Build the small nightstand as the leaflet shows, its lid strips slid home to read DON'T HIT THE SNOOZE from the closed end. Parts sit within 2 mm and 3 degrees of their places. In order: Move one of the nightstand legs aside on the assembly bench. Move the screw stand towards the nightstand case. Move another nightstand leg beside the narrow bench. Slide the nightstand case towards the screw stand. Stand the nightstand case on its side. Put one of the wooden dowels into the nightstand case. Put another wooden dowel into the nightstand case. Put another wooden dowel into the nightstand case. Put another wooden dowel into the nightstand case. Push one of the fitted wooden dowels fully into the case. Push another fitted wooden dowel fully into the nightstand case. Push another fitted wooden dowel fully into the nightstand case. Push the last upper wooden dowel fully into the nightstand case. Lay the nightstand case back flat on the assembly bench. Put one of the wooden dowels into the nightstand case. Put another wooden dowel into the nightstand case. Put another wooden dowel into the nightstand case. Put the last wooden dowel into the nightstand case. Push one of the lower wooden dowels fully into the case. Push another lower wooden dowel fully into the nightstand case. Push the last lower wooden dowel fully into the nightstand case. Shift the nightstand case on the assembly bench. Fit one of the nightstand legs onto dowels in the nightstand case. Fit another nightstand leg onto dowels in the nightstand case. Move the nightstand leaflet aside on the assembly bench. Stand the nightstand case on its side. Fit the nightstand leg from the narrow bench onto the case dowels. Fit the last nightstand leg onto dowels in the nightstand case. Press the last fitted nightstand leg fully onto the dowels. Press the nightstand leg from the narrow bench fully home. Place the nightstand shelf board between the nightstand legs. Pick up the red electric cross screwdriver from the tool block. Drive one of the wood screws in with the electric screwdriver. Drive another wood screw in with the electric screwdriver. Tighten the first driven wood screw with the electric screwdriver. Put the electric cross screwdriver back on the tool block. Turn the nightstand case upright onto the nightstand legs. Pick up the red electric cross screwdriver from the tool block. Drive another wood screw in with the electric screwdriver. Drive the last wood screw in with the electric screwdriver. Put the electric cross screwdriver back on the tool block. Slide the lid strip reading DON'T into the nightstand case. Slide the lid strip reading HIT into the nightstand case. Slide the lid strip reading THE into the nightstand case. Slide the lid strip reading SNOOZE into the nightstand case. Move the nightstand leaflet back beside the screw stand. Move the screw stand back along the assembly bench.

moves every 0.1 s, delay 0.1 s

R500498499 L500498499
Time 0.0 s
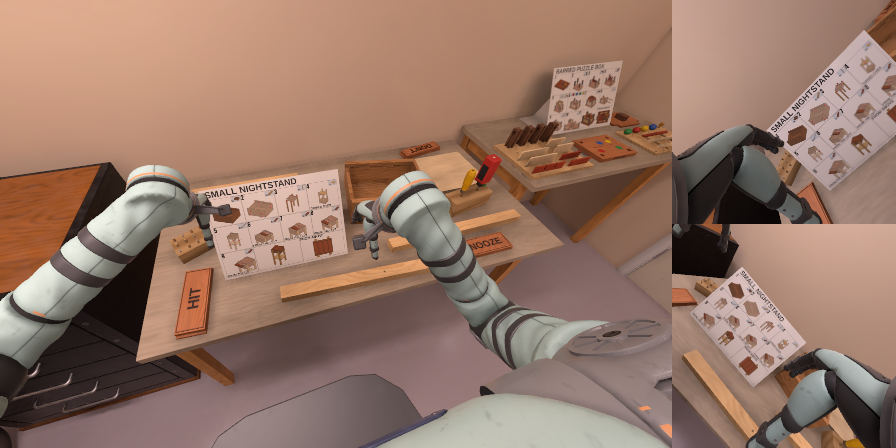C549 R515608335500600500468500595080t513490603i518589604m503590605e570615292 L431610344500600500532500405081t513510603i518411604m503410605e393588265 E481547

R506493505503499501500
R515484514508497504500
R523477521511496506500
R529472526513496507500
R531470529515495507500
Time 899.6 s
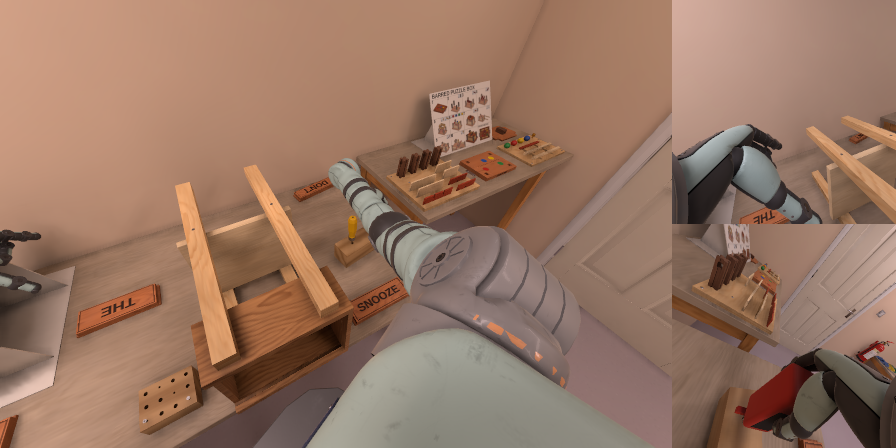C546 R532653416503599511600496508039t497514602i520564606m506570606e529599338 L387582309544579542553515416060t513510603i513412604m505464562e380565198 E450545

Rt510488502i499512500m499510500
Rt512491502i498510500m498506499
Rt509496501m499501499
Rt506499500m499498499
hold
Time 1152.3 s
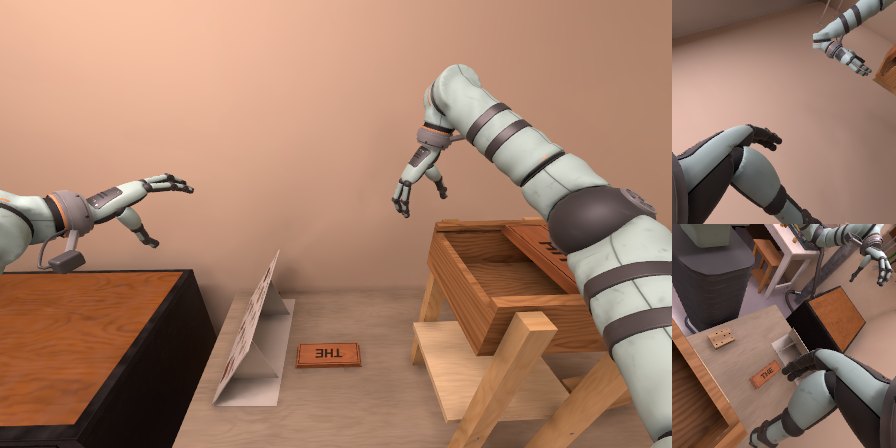C531 R545561372538592508410539482072t513497604i517582606m504581605e577541316 L426557353533575557458566438081t513515600i518406601m503406603e377584261 E490530

B503559524
B504553521
B503545518
B502536514
B502527511
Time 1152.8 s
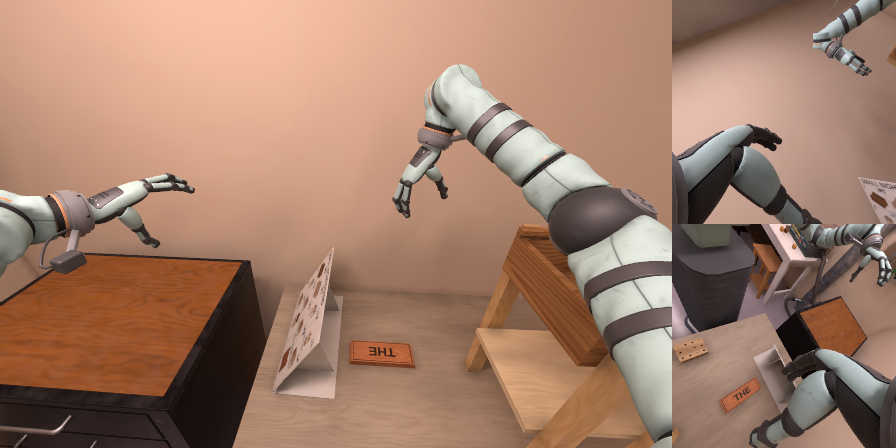C531 R545560372539592508410540482072t513497604i517582606m504581605e580541316 L427558353534575557458566438081t513515600i518406601m503406603e380584262 E490530

B502517507
hold
hold
L505498499
hold
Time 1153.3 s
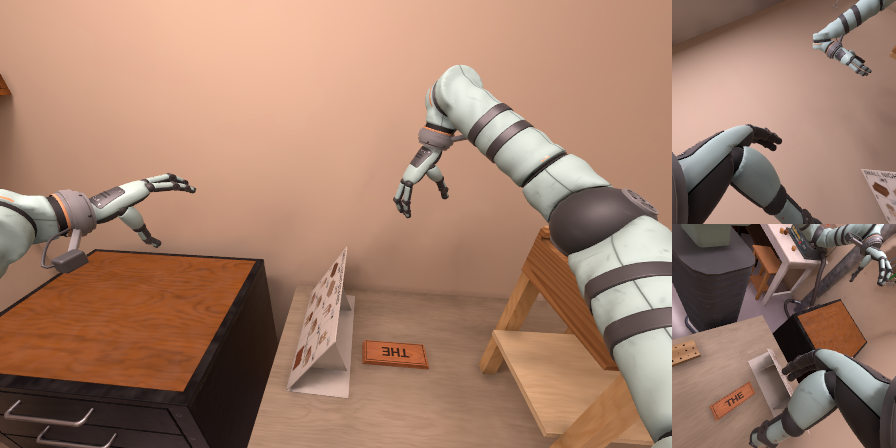C531 R545561372538592508410539482072t513497604i517582606m504581605e578541316 L427557353533575557458566438081t513515600i518406601m503406603e378584262 E490530

hold
hold
hold
hold
hold
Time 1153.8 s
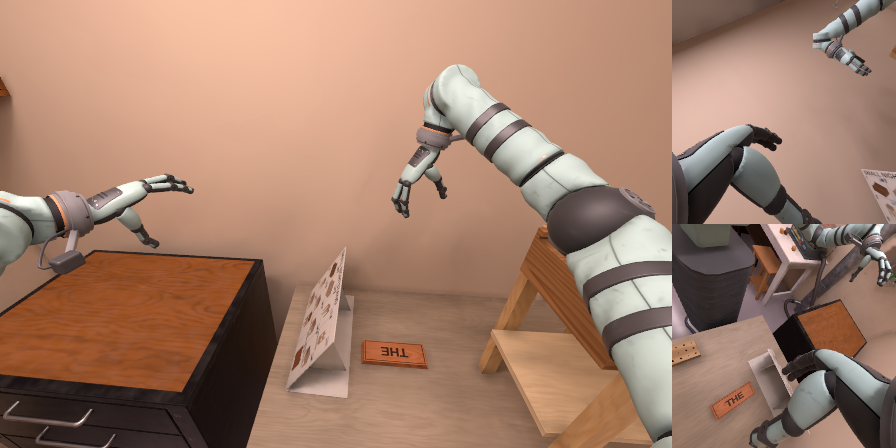C531 R544561372539592508410539482072t513497604i517582606m504581605e577541316 L426558353533575557458566438081t513515600i518406601m503406603e378584261 E490530

hold
hold
R501502498e498502500 L501502499e498500499
R500507498e499505500 L500508499e495501497
R499514499e500511500 L499513499e494506497
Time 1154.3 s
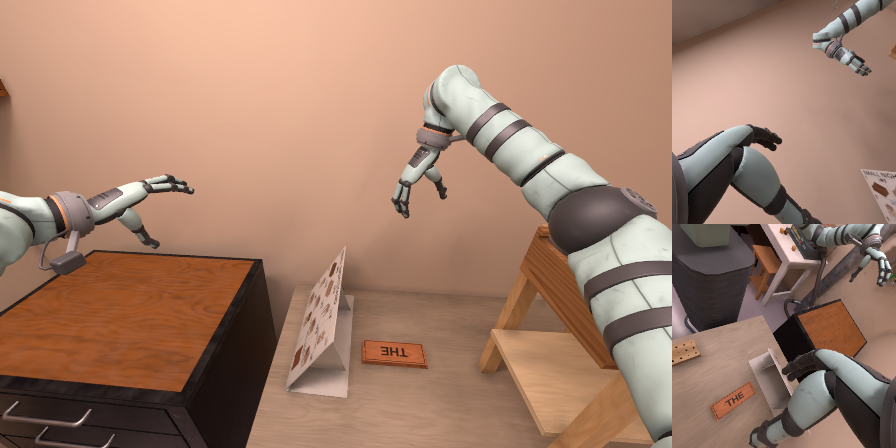C531 R544561372538592508410539482072t513497604i517582606m504581605e577540316 L426558353533575557458566438081t513515600i518406601m503406603e376583261 E490530

R500518499e500516501 L499518499e494511498
R501523499e501521501 L500523499e494515497
R501526499e502524502 L501525499e495518498
R501524499e502523502 L501523499e496518499
R501520499e501521502 L501520499e497517501
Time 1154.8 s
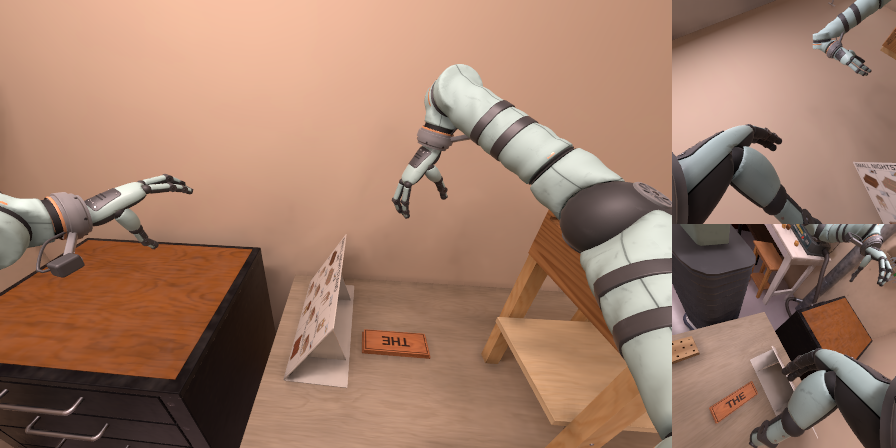C532 R545562370539592508410539482072t513497604i517582606m504581605e579538314 L426559351533575557458566438081t513515600i518406601m503406603e373578256 E490530

R501518498e500519503 L501518499e497516501
R500519498e501519503 L501519498e497516501
R500519499e501520503 L500519498e497517501
R501519499e501520503 L500519499499500500500e497517502
R501519499499500500500e501520503 L501519499e497516502
